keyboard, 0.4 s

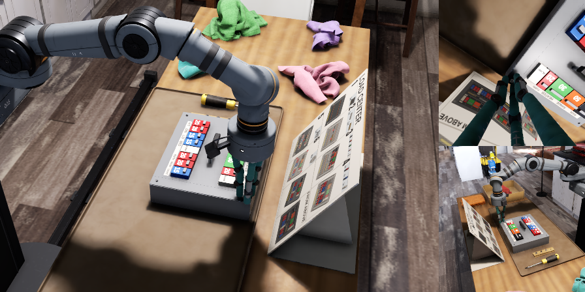R 87 916 910, 0 100 0, -91 0 42, 16. Base. Camera 1837, 2 65 76, 100 -3 0

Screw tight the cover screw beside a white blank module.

> f1 q50
